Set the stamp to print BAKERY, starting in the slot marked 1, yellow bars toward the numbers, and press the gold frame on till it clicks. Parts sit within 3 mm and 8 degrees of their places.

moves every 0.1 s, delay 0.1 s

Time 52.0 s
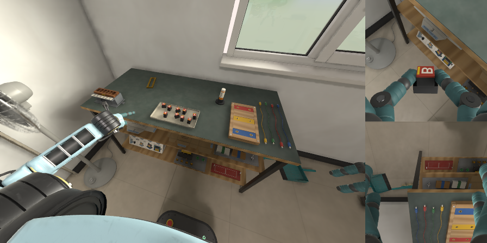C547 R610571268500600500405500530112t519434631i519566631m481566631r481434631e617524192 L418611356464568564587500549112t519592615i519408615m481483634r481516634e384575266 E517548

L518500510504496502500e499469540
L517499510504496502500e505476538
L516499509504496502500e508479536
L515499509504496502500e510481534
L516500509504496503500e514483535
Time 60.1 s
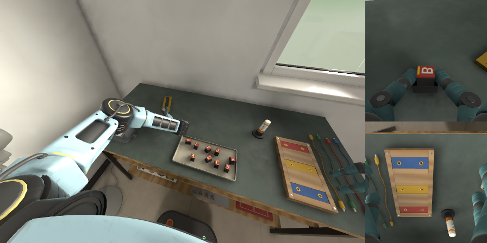C547 R610571268500600500405500530112t519434631i519566631m481566631r481434631e617524192 L458628380427531561564500577112t519592615i519408615m481483634r481516634e444564319 E517548

L499500499
hold
Lm500494500r500508500
Lm500490500r500512500
Lm500488500
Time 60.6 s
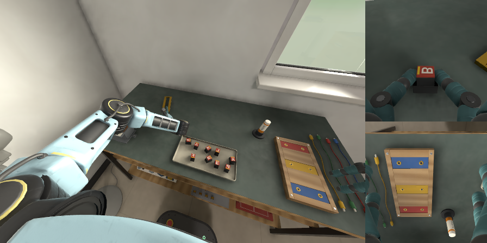C547 R610571268500600500405500530112t519434631i519566631m481566631r481434631e617524192 L458628380427531561564500577112t519592615i519408615m481479634r481521634e444564319 E517548

Lm500493499r500507499
Lm500500499r500500499
Lm500503498r500497498
Lm500503498
hold
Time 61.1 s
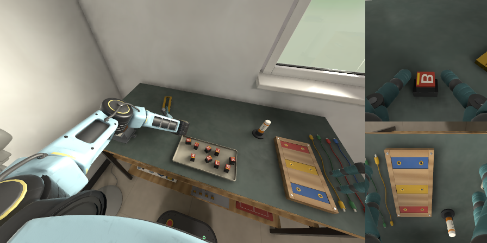C547 R610571268500600500405500530112t519434631i519566631m481566631r481434631e617524192 L458628380427531561564500577112t519592615i519408615m481476632r481524632e444564319 E517548

hold
hold
L499495499
L499490499
L499484500500500499500
L499482500499500498500
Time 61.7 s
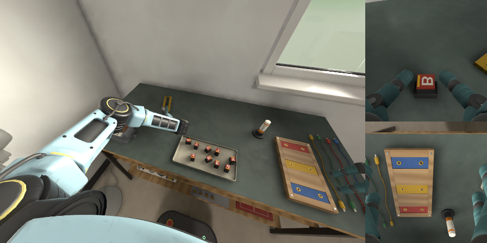C547 R610571268500600500405500530112t519434631i519566631m481566631r481434631e617524192 L458625380427531561564500577112t519592615i519408615m481476631r481524632e443562319 E517548

L498486500497500495500
L497492500494500493500
L496496501491500490500
L496498502489500487500
L497499502488500486500
